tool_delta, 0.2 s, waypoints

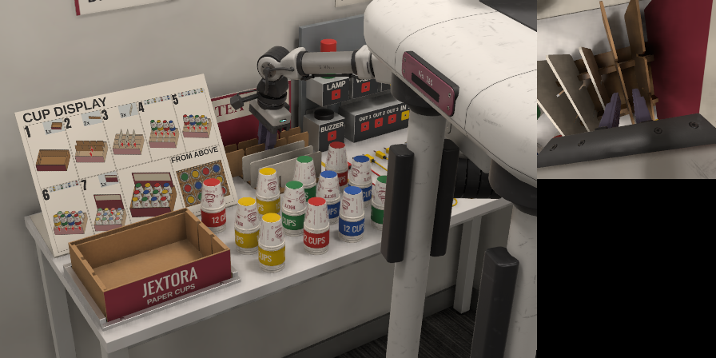R -18 805 1692, -11 98 15, -51 -19 84, 22. Base. Camera 869, -1 47 88, 100 1 0

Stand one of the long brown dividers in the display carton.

R500500500501500500489 B500501500
